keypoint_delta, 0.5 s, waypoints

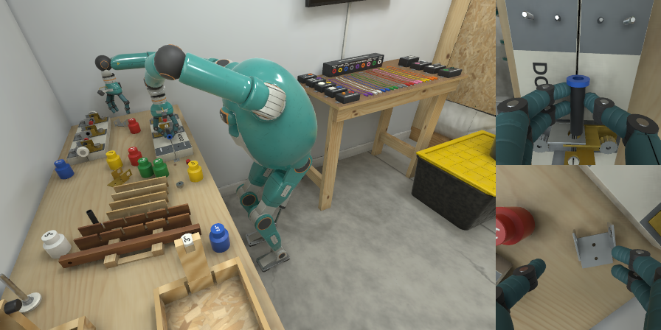R -698 490 1264, 0 100 -1, -92 0 40, 72, tips 0 -45 145, 12 44 147, -12 45 146. L -391 515 1013, -1 100 1, -93 -1 -36, 10, tips 0 13 145, 12 -15 146, -12 -14 146. Base. Camera 1443, -4 57 82, 100 7 0

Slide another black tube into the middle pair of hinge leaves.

R500500500504500497496500501t500500500i500500500m500500500 L500505502511500502492499494t500487495i500509497m500509497 B500500500
